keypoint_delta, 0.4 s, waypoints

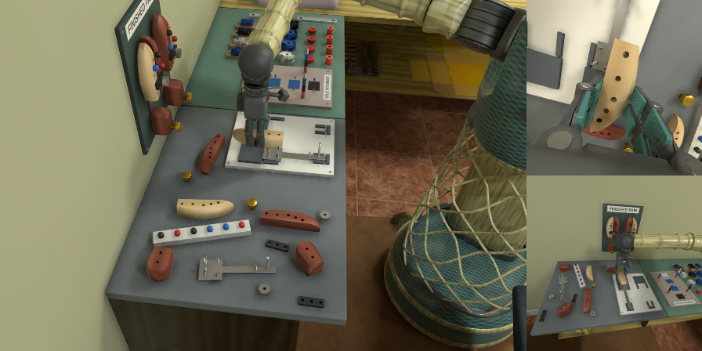R -6 848 989, 1 100 0, -11 0 -99, 42. Base. Camera 953, 1 71 70, 100 -2 0

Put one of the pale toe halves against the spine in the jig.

R500509501499500489499499509 B500500500
